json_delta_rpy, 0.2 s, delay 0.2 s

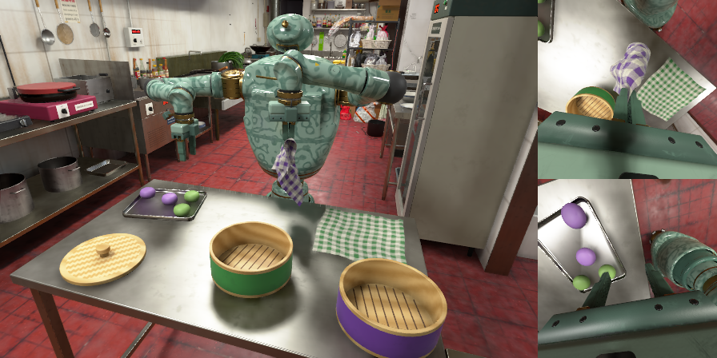R 384 -304 146, 1 0 -100, -100 1 -1, 60. L 490 89 260, 0 0 -100, -36 93 0, 3. Base. Camera 1352 282 554, -87 -25 -42, -28 96 1

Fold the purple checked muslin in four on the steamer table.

{"left": {"grip": 0.04}, "base": {"forward": 0.6, "left": 0.4, "turn_left": 0.0}}
